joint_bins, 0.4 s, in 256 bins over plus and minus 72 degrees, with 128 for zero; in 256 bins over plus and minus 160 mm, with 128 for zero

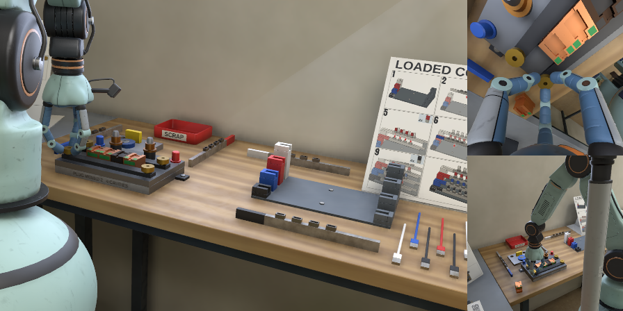R joints -25 20 128 -6 25 -165, 326 160 53, 0 1 -100, -97 -26 0, 18, tips 0 -17 146, 16 8 145, -15 9 146. Torso joints 286. Base. Camera -483 -500 381, 89 34 -31, 37 -92 7

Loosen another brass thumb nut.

128 127 128 128 129 130 7 128 122 131 134 133 133 121 132 133 128 128 128 128
